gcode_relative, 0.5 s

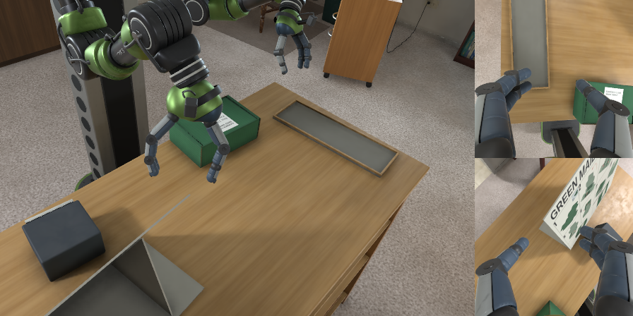R 686 -335 282, 26 -44 -86, -72 -68 14, 80, tips 0 -49 145, 12 48 147, -12 48 147. L 521 230 200, 47 -14 -87, -7 -99 12, 70, tips 0 44 145, 12 -43 147, -12 -43 147. Base. Camera 1033 -637 746, -45 58 -68, 73 68 9

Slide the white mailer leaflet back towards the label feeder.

T1 G91 G1 X-77.2 Y51.5 Z-18.2 A7.0 B-3.3 C28.4 S80.2
T2 G91 G1 X0.0 Y0.0 Z0.0 A0.0 B0.0 C0.0 S70.3
